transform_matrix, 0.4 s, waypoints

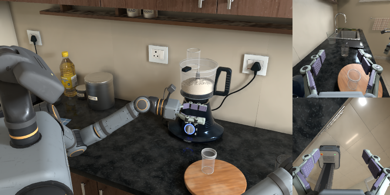R 641 -216 89, 0 0 -100, 0 -100 0, 106. L 635 217 247, 84 -54 -9, -54 -84 1, 84. Camera 149 -611 801, 27 85 -45, 95 -32 -3
right matrix: 1.000 0.000 -0.001 0.641 0.000 -1.000 -0.002 -0.216 -0.001 0.002 -1.000 0.089; gripper: 0.106
left matrix: 0.080 -0.537 0.840 0.635 -0.044 -0.844 -0.535 0.217 0.996 0.005 -0.091 0.247; gripper: 0.084

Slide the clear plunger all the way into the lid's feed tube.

right matrix: 1.000 0.000 -0.001 0.641 0.000 -1.000 0.000 -0.216 -0.001 0.000 -1.000 0.089
left matrix: 0.064 -0.716 0.695 0.614 -0.065 -0.698 -0.713 0.177 0.996 0.001 -0.091 0.126
